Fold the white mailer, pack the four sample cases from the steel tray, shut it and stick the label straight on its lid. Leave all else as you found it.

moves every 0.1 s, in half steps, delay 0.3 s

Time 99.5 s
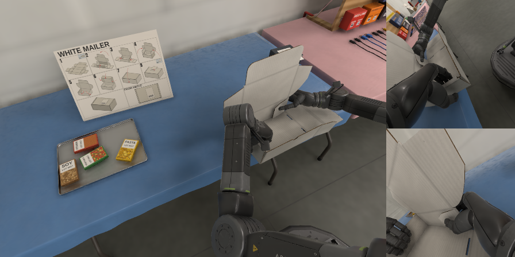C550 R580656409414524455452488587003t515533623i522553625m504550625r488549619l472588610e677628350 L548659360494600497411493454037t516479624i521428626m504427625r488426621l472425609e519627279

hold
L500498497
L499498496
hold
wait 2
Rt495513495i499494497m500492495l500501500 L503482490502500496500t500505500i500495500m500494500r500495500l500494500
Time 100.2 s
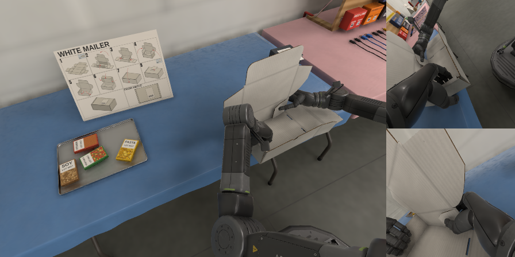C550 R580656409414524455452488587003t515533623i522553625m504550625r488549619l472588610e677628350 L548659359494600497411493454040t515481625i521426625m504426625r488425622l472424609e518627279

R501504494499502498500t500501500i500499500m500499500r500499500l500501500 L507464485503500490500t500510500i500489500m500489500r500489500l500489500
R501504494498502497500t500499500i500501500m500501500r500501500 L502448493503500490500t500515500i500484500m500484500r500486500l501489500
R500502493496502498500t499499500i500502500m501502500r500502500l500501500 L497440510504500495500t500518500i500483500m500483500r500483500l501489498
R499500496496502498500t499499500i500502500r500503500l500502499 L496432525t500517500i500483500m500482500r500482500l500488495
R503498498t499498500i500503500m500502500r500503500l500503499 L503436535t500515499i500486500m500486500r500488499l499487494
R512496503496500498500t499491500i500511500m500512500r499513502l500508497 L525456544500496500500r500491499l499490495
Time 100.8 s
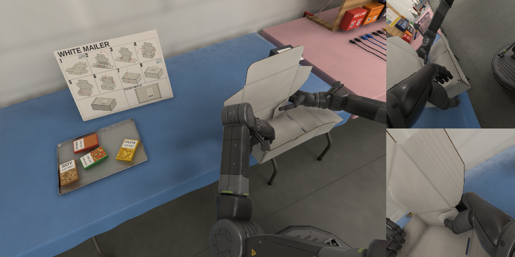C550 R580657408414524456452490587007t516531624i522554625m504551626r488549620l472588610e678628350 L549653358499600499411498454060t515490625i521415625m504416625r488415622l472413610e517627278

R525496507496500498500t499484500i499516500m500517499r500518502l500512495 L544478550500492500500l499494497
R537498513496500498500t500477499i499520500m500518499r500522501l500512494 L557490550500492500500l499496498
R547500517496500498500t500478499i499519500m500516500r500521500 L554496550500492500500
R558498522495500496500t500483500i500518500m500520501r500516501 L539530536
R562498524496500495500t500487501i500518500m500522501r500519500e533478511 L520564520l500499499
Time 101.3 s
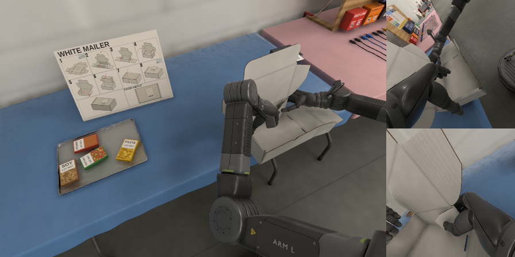C550 R582657409414524455453494588026t515522624i522565625m504563625r488562621l472596607e681628350 L553640368500600500412500452096t515510624i521397625m504396626r488396621l472400605e519621289

R564496522498500491500t500488500i500518500m500521500r500517500 L509586508
R564494522500498490500t500490499i500515499m500517499r500515499 L508584507502502499500
R563492525503496490500r500510500 L505576504
R563488521504494489500r500507500 L502564503
R566484496508494487500t500501500m500502500r500505500 L500552500
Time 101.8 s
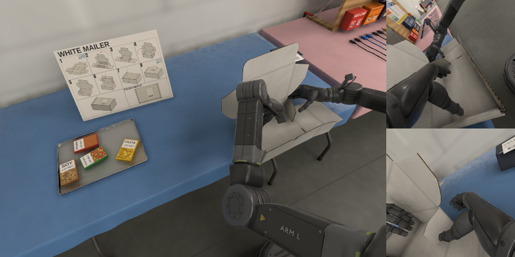C550 R597657415415527455453499588085t515494624i522595626m504594626r488593622l472602604e688624352 L561651377500600499414499449096t515510624i521397625m504396626r488395621l472399604e527624295

R571478465509494486500 L502542499
R572472437508494484500 L500524497
R567462419508492484500e618454461
R554452401509492486500e620436454 Lm500498501
R542444385508494487500 Lm500498501
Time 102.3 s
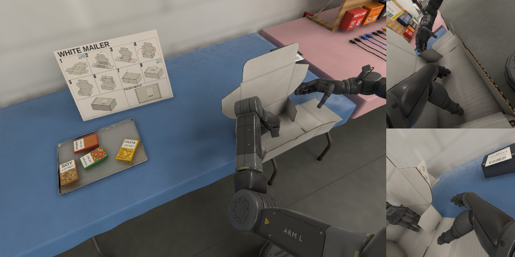C550 R615655416420538453449499586096t515490623i522603625m504604625r488605622l472603603e701618352 L562666378501600500414501450096t515510624i521397625m504397625r488395621l473400605e530628293

R536450374506494491500 Lt501500500m500497501
R535464375504496495500
R534482381500498500500
R531500387497498502500 Lm500496501
R525522409496498505500
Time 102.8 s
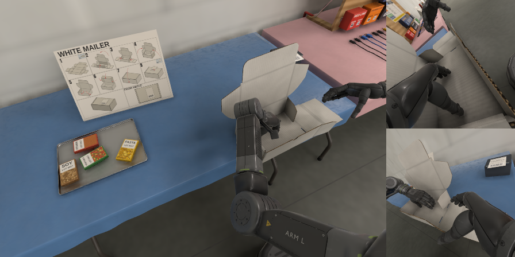C550 R630644390428551453445500583096t515490623i522603625m504604625r488605622l472603603e731602340 L562667378502600501414502449096t515511623i521397625m504397625r488395621l473400605e530628292

R518540440495498506500e516512461
R513552461495498506500e503544460 Lm500496500
R510556473496498505500e498556460
R505536486e495540474
R501514494 Lm500495501
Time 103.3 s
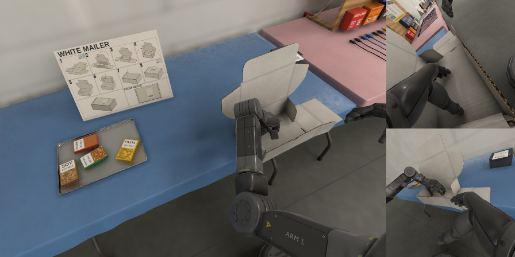C550 R638646364428549452444500583096t515490623i522603625m504604625r488605622l472603603e743592327 L562667378502600502414502449096t515510624i521397625m504397625r488395621l473400605e530628292

Lm500495501
Lm500495500
hold
Rl500501500
R497500502 Lt501500499m500495500
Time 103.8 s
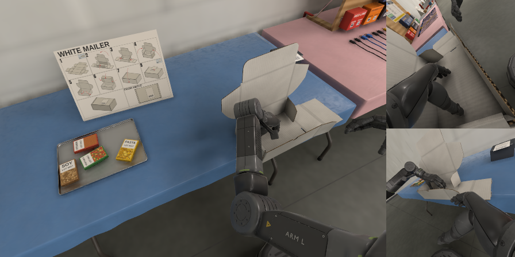C550 R639654360427547450444499583096t515490623i522603625m504604625r488605622l472603603e743600321 L562667378502600502414502449096t515510624i521397625m504396626r488395621l473400605e530628292

hold
R497500502 Lm500494500
Lt500502500i499500500m500497500
Lt500496502i500503501m500501501
Lt500488503i500507502m500504501
Lt500483503i500508502m500505501
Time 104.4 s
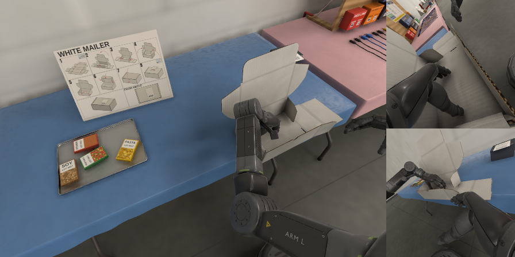C550 R639654360427547450444500583096t515490623i522603625m504604625r488605622l472603603e743600321 L562667378501600502414502449096t516510623i521397625m504396625r488395621l473400605e530628292

Lt500485503i500504501m500503501
Lt500492502i499500500m500502501
Lt500497501i500497499m500501500
Lt500501500i500497499
Lt500502500i500496499m500500501
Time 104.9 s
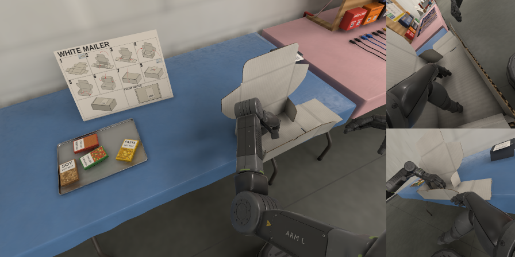C550 R639654361427547450444500583096t515490623i522603625m504604625r488605622l472604603e743600321 L562667378501600501414501449089t515504625i521403627m504397625r488395621l473400605e530628293

Lt500503500
Lt500503499i500495499m500499501
Lt500504499
Li500498499
hold
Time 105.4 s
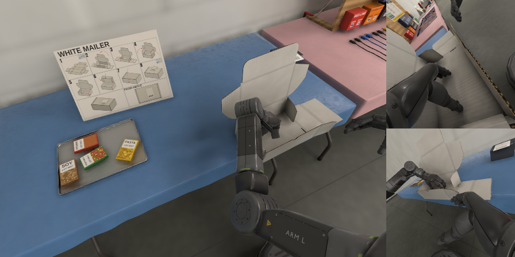C550 R639654360427547450444500583096t515490623i522603625m504604625r488605622l472604603e743600321 L562667378501600501414501449091t515505625i521400626m504398625r488395621l473400605e530628293

Lt500503499m500498500
Lt500503499
hold
Lt500503499
hold
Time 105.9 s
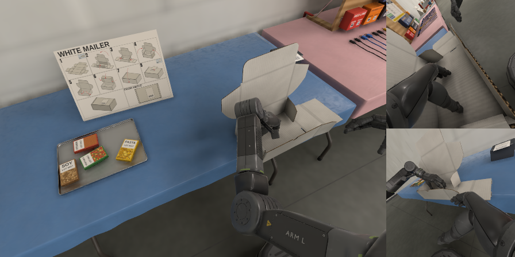C550 R639654361427547450444500583096t515490623i522603625m504604625r488605622l472604603e743600321 L562667378501600501414502449092t515506625i520401626m504398625r488395621l472400604e530628293

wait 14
R486504505498500501500
R476508508497500502500e483536497
R470508513498500504500e478544501
R469508518498500504500
R465506541
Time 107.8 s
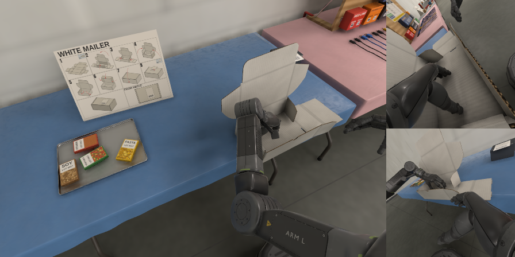C550 R638654361427547450444500583096t515490623i522603625m504604625r488605622l472604603e742601321 L562667378501600501414502449093t515507624i520401626m503398625r488395621l472400604e530628293

R461502561
R454498566
R447498556
R441498538m500501500
R435498523
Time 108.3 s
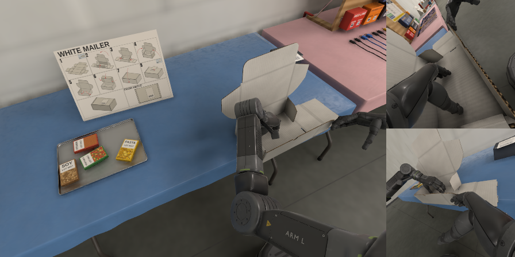C550 R630656369426544449443500582096t515490623i522603625m504604625r488605622l472604603e735612326 L562667378501600501414502449094t515508624i520401626m503398624r488395621l472400604e530628293

R433498500e465510531
R434500481i500503499e473506525
R441500464e482504516
R452500456i500502499e490502510
R467500455e496498505
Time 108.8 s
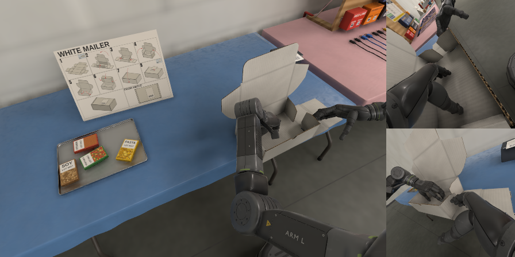C550 R615656377426544449443500582096t515490623i521602625m504605625r488605622l472604603e723618335 L562667378501600501414502449094t515508624i520401626m504398624r488395621l472400604e530628293

R481500461i500499500e501496502
R493500470i500498501e506496498
R499500478i500496501e508496497
R500500487i500494502
R500496497i500491502
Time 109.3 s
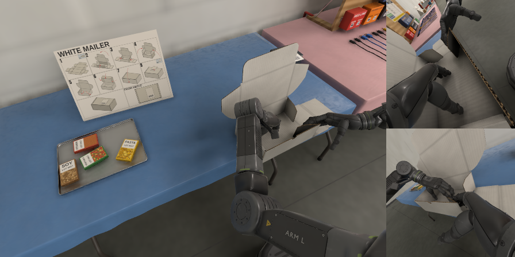C550 R604656367426544450444500583096t515490623i521606624m504605625r488605622l472604603e721618337 L562667378501600501414502449094t515508624i520401626m504398624r488395621l472400604e530628293

R500476510502498496500i500493502
R501452522506498491500i500493502
R514440522507498490500i500494501
R530444517507498490500i500495501
R556454508507498490500i500501500
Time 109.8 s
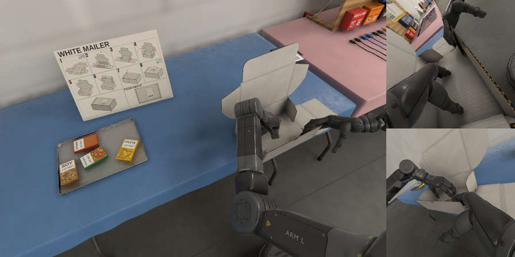C550 R605655365426545449443500582096t515490623i521599626m504605625r488605622l472604603e723615338 L562667378501600501414502449094t515508624i520401626m504398624r488395621l472400604e530628293

R574462503507496490500i500509498
R579484496502500496500i500510498
R573508491496506505500
R560532488492510513500
R552544486490514517500i500501500
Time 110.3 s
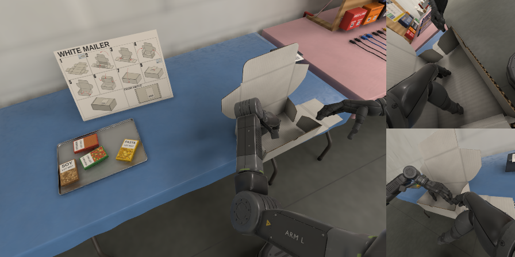C550 R616642369432555452442499581096t515490623i521596626m504605625r488605622l472604603e732599341 L562667378501600501414502449094t515508624i520401626m504398624r488395621l472400604e530628293

R551552485489516518500
R553552484487518519500
R538538487491512514500
R515516494
hold
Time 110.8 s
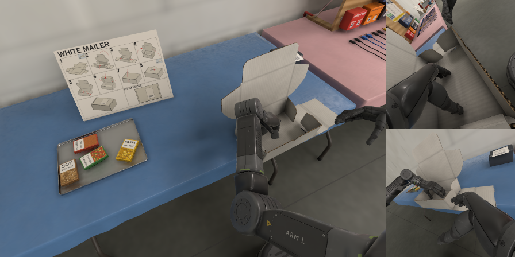C550 R632649366422544456450499587096t515490623i521604625m504605625r488605622l472604603e740602325 L562667378501600501414502449094t515508624i520401626m504398624r488395621l472400604e530628293

R496500501500500500500
hold
R500502500500502500500m500499500r500499500l500499501
R512524506498512507500t500498500i500502499m500502500r500502500l500501500e487544455
R529556513495524516500m500502500e466592406
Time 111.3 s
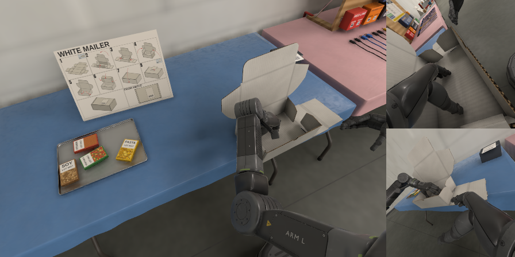C550 R637654365417537458455500589096t515490623i521604625m504605625r488605622l472604603e741607317 L562667378501600501414502449094t515508624i520401626m504398624r488395621l472400604e530628293

R542578514494534522500e439614381
R545582514494536522500e419608383
R539578516494534522500e412590411
R533574518494530519500e408576439
R510552530497520512500e429554481
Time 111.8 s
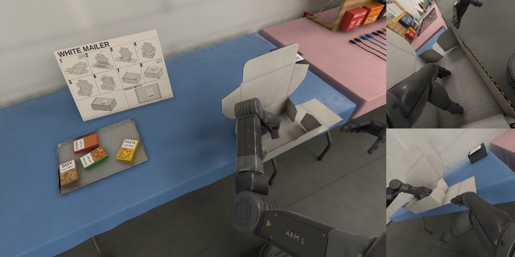C550 R642664368408528471469498595096t514488623i521602625m504606625r488607622l472604602e735622301 L562667378501600501414502449094t515508624i520401626m503398624r488395621l472400604e530628293

R485526543e457532522
R472508556500502500500e474518546
R470502560e479510553
R478498541
R490498517
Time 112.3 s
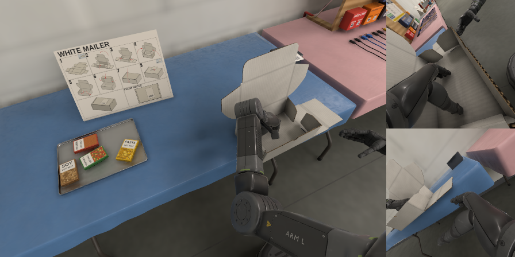C550 R647678375401513490490499600096t515488623i521602625m504606625r488607622l472604602e716640290 L562667378501600501414502449094t515508624i520401626m503397624r488395621l472400604e530628293

hold
hold
R500474503t500506501i500501500m500498500r500498500l500499501
R501450504500498497500t500511501i500495500m500492500r500492500l500495503
R502432506500492493500t500515501i500490500m500488500r500488500l501492504
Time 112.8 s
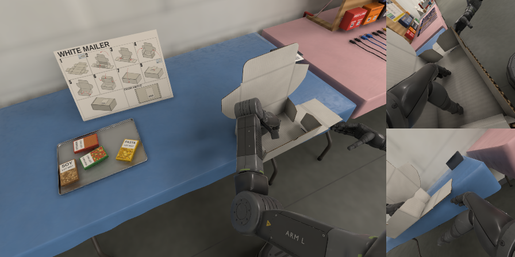C550 R643679383401514490490500600096t515488623i521602625m504606625r488607622l472604602e712641297 L562667378501600501414502449094t515508624i520401626m503397624r488395621l472400604e530628293

R501428504502486489500t500512500i501489499m500488500r500488500l501491504
R498428507507478485500t500505500i501492499m500489500r500489500l501491504
R495432506510472480500t500503500m500495500r500495500e560440560
R492434509515466477500t500502500m500500501r500496500e551434572
R490436510519462476500t500502500i500499501m500498500e537436577
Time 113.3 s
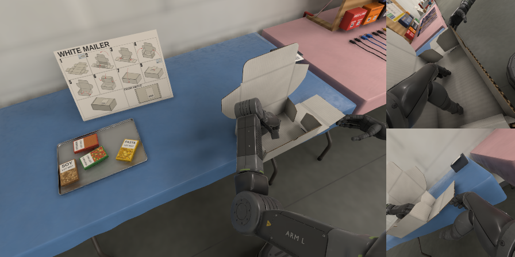C550 R644667384403518485485500599076t515503624i520592625m504595625r488595622l472597606e722635300 L562667378501600501414502449094t515508624i520401626m503398624r488395621l472400604e530628293

R486444511525458477500
R480454510531454477500
R476458511535452479500
R476462511535452484500i501501500
R472466509538456487500
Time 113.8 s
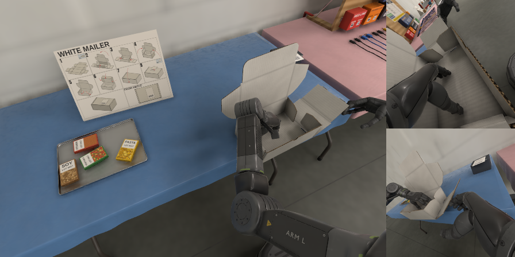C550 R642652385417540462455491589067t515506624i521587626m504589625r488589622l473591609e732620317 L562667378501600501414502449094t515508624i520401626m504398624r488395621l472400604e530628293

R465470506540458490500
R461474504542462494500
R460476502543464498500i501502499
R458480501544464502500
R458482501542464504500
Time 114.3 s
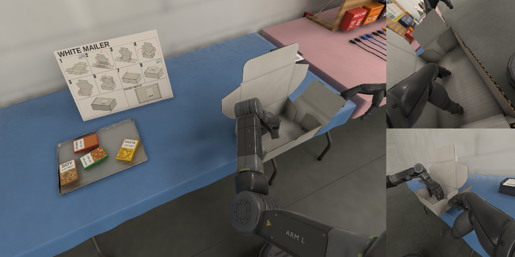C550 R636644387443566451422475557066t515506624i521587626m504588625r488588622l473591609e725617334 L562667378501600501414502449094t515508624i520401626m504398624r488395621l472400604e530628292

R456486500540466508500i500502500
R454490499538466514500
R453492497537466517500i499502500
R454494499535468517500
R456496498529472519500
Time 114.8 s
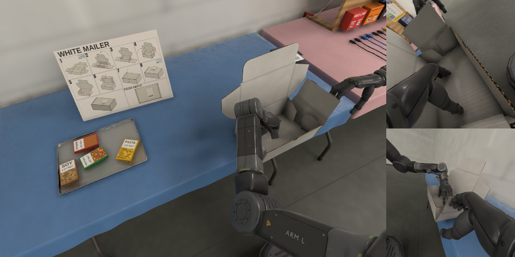C550 R627639388455582463411458516066t515506624i522587625m504588625r488588622l473591609e714619342 L562667378501600501414502449094t515508624i520401626m504398624r488395621l472400604e530628293

R459502495523474521500
R461504491519478523500
R460508490515482521500
R459514485507490520500e469518498
R457520482497496520500e471522491
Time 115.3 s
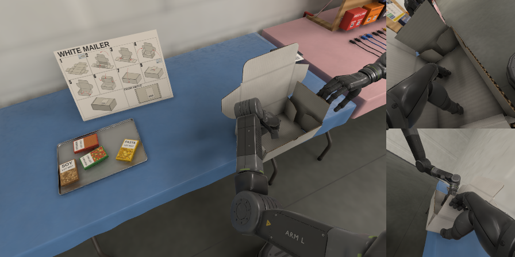C550 R615639387450582473420444478067t515506624i521588625m504588625r488588622l473591609e702623347 L562667378501600501414502449094t515508624i520401626m504398624r488395621l472400604e530628293

R459528481493500515500
R463532483496500511500i500503501
R471534487498500501500
R477530492502500493500i501500500
R485518496i500498500
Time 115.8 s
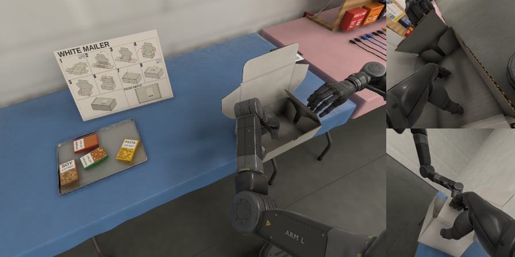C550 R605643384438573472434432469066t515506624i521587625m504588625r488588622l473591609e693629346 L562667378501600501414502449094t515508624i520401626m504398624r488395621l472400604e530628293

R494508499502500496500m500501501
Ri500499500
hold
hold
R496504498504500489500i500499500m500497500r500497500l500497501
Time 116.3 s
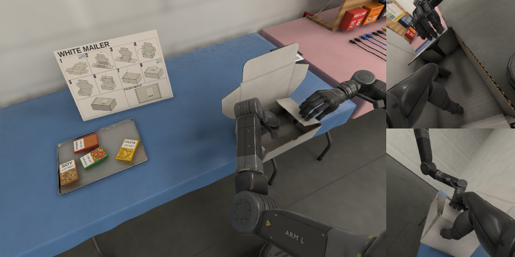C550 R600649382438574472433432469067t515506624i521588626m504588625r488588622l473591609e690631345 L562667378501600501414502449094t515508624i520401626m504398624r488395621l472400604e530628293

R494508499509500481500i500496500m500495500r500495500l500495500
R493512500511500474500
R494514499511500472500i500496500m500495500r500495500l500497500
R494514499513500471500i500496500m500501500r500495500l499496500
R494514499515502469500i500496500r500495500l500495500
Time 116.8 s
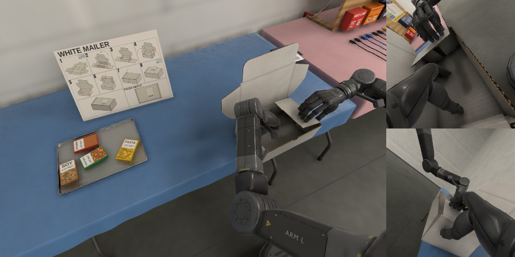C550 R600650382444579474429438467066t515506624i521587626m504587625r488586622l473587610e690629346 L562667378501600501414502449094t515508624i520401626m504398624r488395621l472400604e530628293

R496516498513502468500t500508500i500497500m500498500r500498500l500497500
R497518500512500469500m500496500
R497518500511500472500
R499518498511500472500
R499508498511500472500t500505500i500495500m500495500l500496500
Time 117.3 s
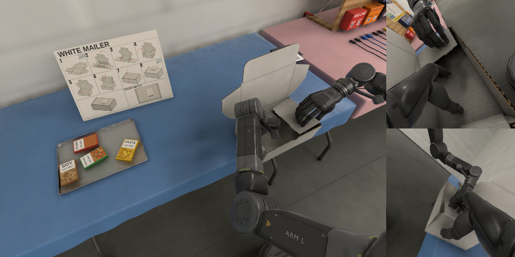C550 R600653382465593485416462461062t515508624i521583625m504586625r488580621l473581609e691625350 L562667378501600501414502449094t515508624i520401626m504397624r488395621l472400604e530628293

R500506500513500471500t500505500r500499500
R499506498513500471500t500505500i500495500m500495500l500496500
R499506498513500471500t500505499i500495499m500495499l500496500
R502504499509498476500t500505499i500495499m500495499l500496500
R504504502507498482500i500495500m500496500l500496500
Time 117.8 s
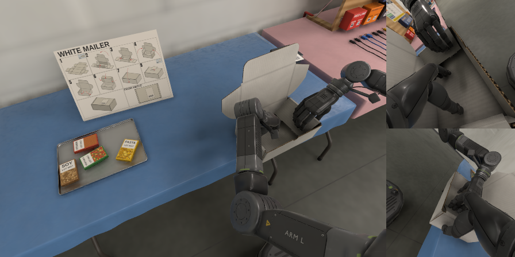C550 R601657382490599495410489459048t515517624i521579626m504580625r488579622l473578609e688621355 L562667378501600501414502449094t515508624i520401626m504397624r488395621l472400604e530628293

R507504502504498489500t500503500m500496500l500497500
R506502501504498495500i500496500l500497500
R508500501500498503500t500503500i500495500m500496500l500497500
R508500501496498508500t500503500l500497500
R510500503496500511500t500503500i500495500m500496500
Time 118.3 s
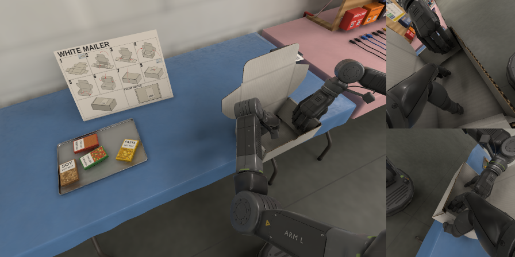C550 R602658383508600504410509458037t515523623i521574625m504575625r488579622l472573609e685618358 L562667378501600501414502449094t515508624i520400626m504397624r488395621l472400604e530628293

R508500504494500512500t500503500i500495499m500496499l500498500
R508500504494500512500t500503500i500494499m500495499l500497500
R507498502496500511500i500494499
R507496502496500511500t500502499m500496499l500498500
R504498502496500511500t500503499i500494499m500495499r500499500l500498500
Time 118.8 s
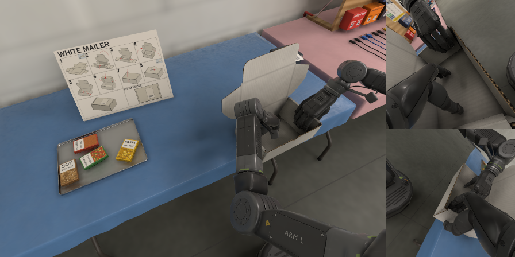C550 R603659383502600501410502457030t515527624i521572626m504572626r488579622l472569609e687619357 L562667378501600501414502449094t515508624i520400626m504397624r488395621l472400604e530628293

R505498504496500511500t500504499i499493499
R505496504497502510500t500504499
Rt500505499i499493498m500496499r500499500l500499500
R504496502500500503500t500505499i500493498m500496499r500498500l500498500
Rt500506499i500493498m500495499
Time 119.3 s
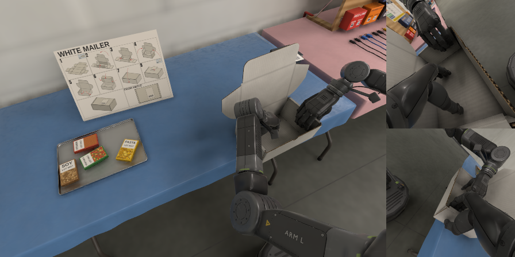C550 R604659384493600497410492456022t516531623i521568625m504568625r488578622l472565609e689620355 L562667378501600501414502449094t515508624i520400626m504397624r488395621l472400604e530628293

Rt501507498i500492498
R500496500t501505499i500494499r500499500
R496496498504500492500t500501500i500498500m500499500r499500500
R492496496507500485500t500499500i500501500m500501500r500501500l500501500
R489496496509502481500t500499500i500502500m500502500r500503500l500502500e484482519
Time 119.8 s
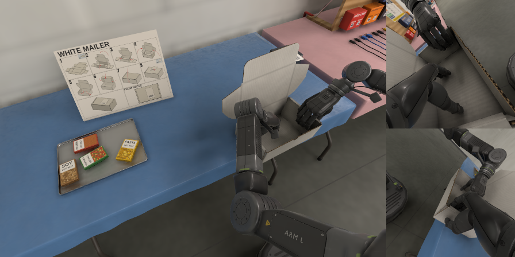C550 R604659384491599496411490456017t516535622i521566625m504566625r488576622l472564610e690621354 L562667378501600501414502449094t515508624i520400626m504397624r488395621l472400604e530628293

R486498495509502478500t500499500i500503500m500503500r501503500l500503500
R485498493509500478500t500499500i500503500m500503500r500504500l500504500
R485498493509500481500t500500499r500501500
R492498496506500488500m500502500r500499500
R496498498t500504498r500497500
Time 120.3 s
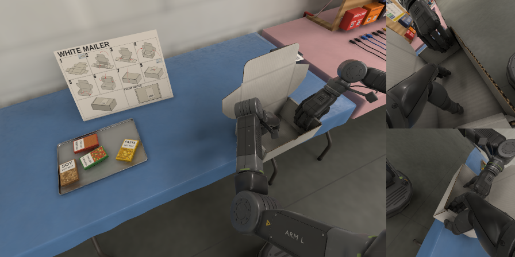C550 R603658383506600503410506457025t516529624i521569625m504569625r488579622l472566610e687617357 L562667378501600501414502449094t515508624i520400626m504397624r488395621l472400604e530628293

Rt499506498r500496500
Rr500495500
R499496498t499498501m500498500r499498500l500496500
R500498500500500503500t499497501m500496500r499495500l500494500
R503498500m500495500r500495500l500494500
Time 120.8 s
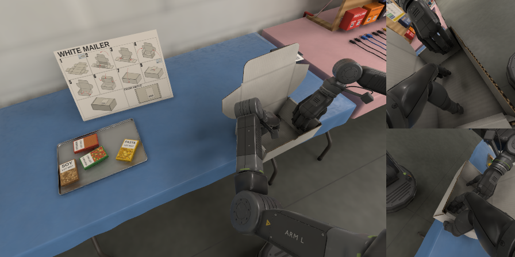C550 R602658383513599506411514457030t516526623i521570625m504571625r488577622l472568610e683616359 L562667378501600501414502449094t515508624i520400626m504397624r488395621l472400604e530628293

R506500501498500504500t501512498i500494499m500499500r500491500l501503500
R507502502496500505500t501517496i500492498m500497498r500494500
R508502504496500508500t501512498i500494499m500498499
R507500502496500511500t501511498i500493499m500497499r500496500l500499500
R506500501496500511500t501509498i500493499m500497500r500496499
